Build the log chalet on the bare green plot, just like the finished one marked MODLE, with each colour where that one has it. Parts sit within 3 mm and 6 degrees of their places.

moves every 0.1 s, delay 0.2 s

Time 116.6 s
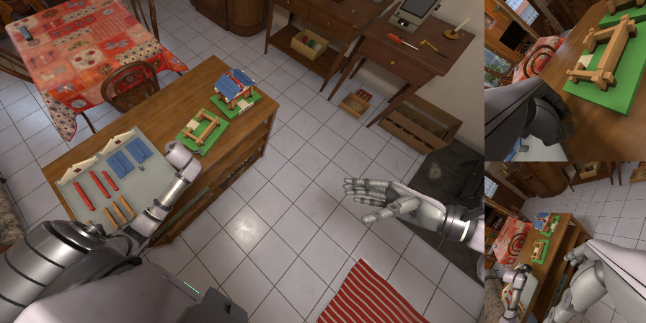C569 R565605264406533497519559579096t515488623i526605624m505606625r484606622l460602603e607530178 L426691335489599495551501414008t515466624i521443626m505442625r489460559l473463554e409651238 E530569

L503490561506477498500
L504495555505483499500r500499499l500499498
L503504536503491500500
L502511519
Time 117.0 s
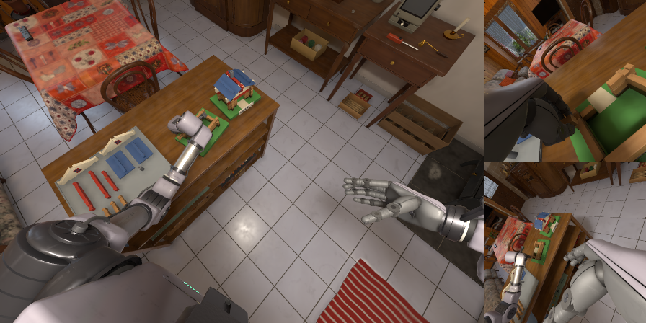C569 R565605264406533498519558579096t515488623i526605624m505606625r484606622l460602603e607530178 L428686365495600503581506441008t515466624i521443626m505442625r488459557l473462552e427647271 E530569

L500511506r500498499l500499499
hold
hold
hold
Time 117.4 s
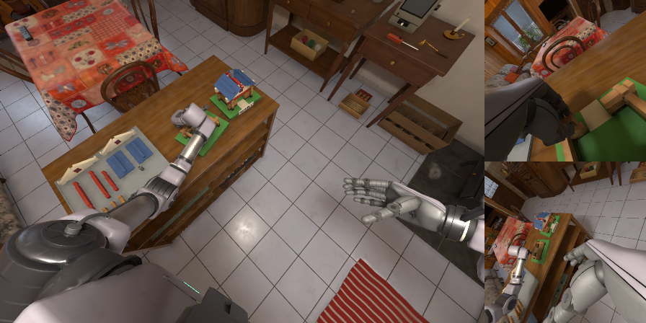C569 R565605264406533497519559579096t515488623i526605624m505606625r484606622l460602603e607530178 L429689371494600503582507443008t515466624i521443626m505442625r488457555l472460550e430645275 E530569

L501501500501498500500
L501504500501494500500
L500505500501493500500
L500505500
L500506500
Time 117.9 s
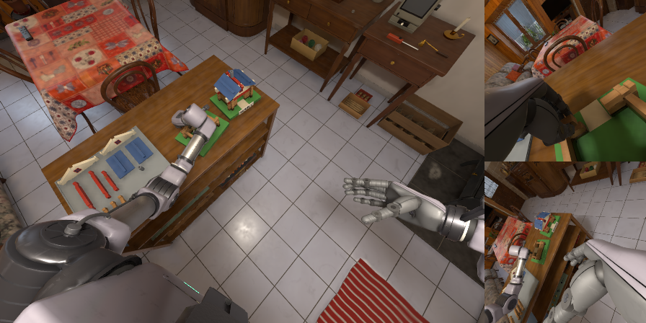C569 R565605264406533497519559579096t515488623i526605624m505606625r484606622l460602603e607530178 L429690371494600504584507447008t515466624i521443626m505442625r488457555l472460550e431645276 E530569

L500506500
L500505500
L500505500
L500504500
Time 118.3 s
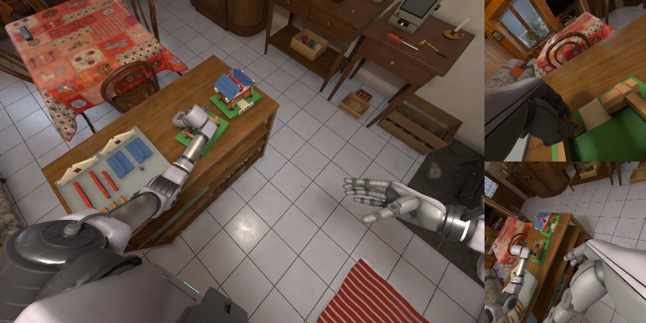C569 R565605264406533497519559579096t515488623i526605624m505606625r484606622l460602603e607530178 L429692371494600504586507450008t515466624i521443626m505442625r488457555l472460550e432645276 E530569

hold
hold
Lt504479492i499513495m500509496
Lt501493498i500505499m500503499
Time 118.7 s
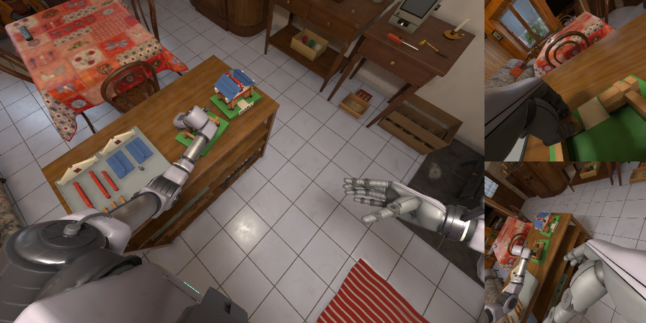C569 R565605264406533497519559579096t515488623i526605624m505606625r484606622l460602603e607530178 L429694371494600504586507450008t515466624i521443626m505442625r488457555l472460550e432645276 E530569

Lt500501500i500499500m500499500
hold
hold
Lt500500499i500499500m500499500
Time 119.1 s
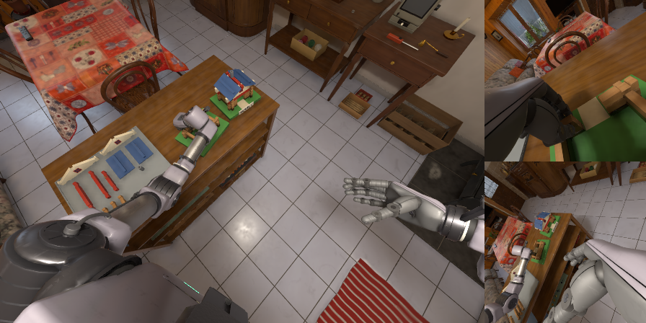C569 R565605264406533497519559579096t515488623i526605624m505606625r484606622l460602603e607530178 L429694371494600504586507450012t515468625i521441626m505441625r488457555l472460550e432645276 E530569

Lt500502500i500497500m500497500
Lt500506500i501492499m500493500r500501503l500501503
L500498500t500505500i501493499r500501505l501502505
L500495500t501500500i500498500m500499500r500501505l500502506
L499488499t500501500i500499500m500499500r500501505l500501505
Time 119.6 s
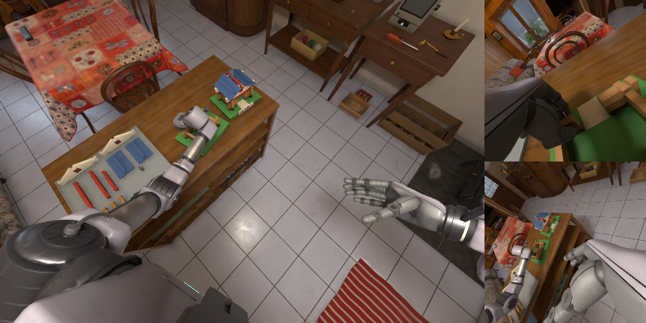C569 R565605264406533497519559579096t515488623i526605624m505606625r484606622l460602603e607530178 L429693371494600504586507450023t515473624i522435625m505434625r488458558l473461553e432645276 E530569

L496481496500499500500t500501500r500501505l500500504
L483477486499494500500t500501500r500502504
L468480475499489500500r500501503
L457492466500483500500
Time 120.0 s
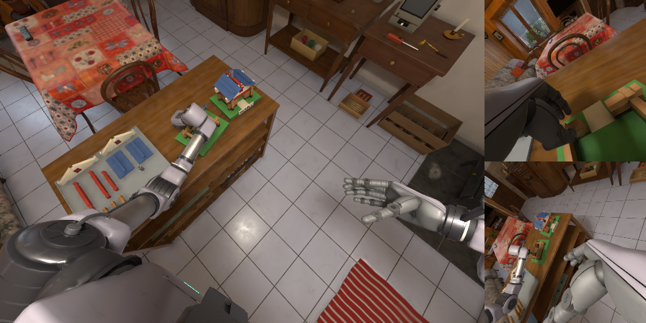C569 R565605264406533497519559579096t515488623i526605624m505606625r484606622l460602603e607530178 L425686368494600504588507453024t515473624i522434625m505434625r489459565l473462559e428646275 E530569

L452502461499477500500
L454509462499478500500
L458512466499481501500
L470513476499488500500
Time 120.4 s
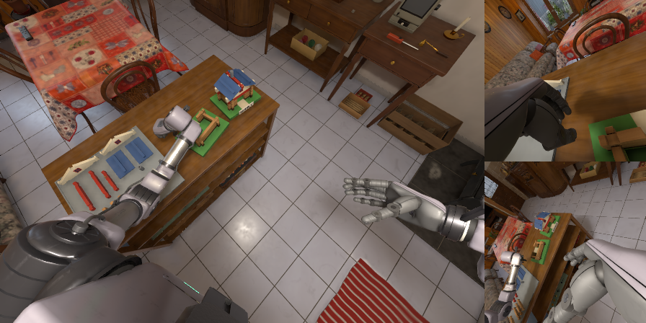C569 R565605264406533497519559579096t515488623i526605624m505606625r484606622l460602603e607530178 L406685352494600502598507480024t515473624i522434625m505434625r489460566l473462559e410645268 E530569

L482511486
L492506494
L497502498
hold
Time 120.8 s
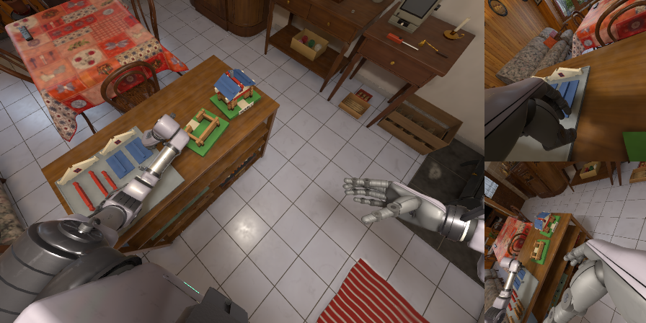C569 R565605264406533497519559579096t515488623i526605624m505606625r484606622l460602603e607530178 L397690345493600501599507491024t515473624i522434625m505433625r489460566l473462559e402644264 E530569

hold
B500500501
B498498509
B496495523
L500501499 B493490538
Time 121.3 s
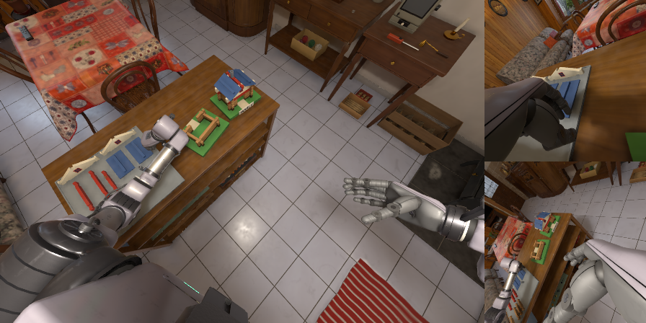C569 R565605264406533497518559579096t515488623i526605624m505606625r484606622l460602603e607530178 L396690345493600501599507491024t515473624i522434625m505434625r489460566l473462559e401644263 E530569

B491486551
B489484561
B489483567
B489482569
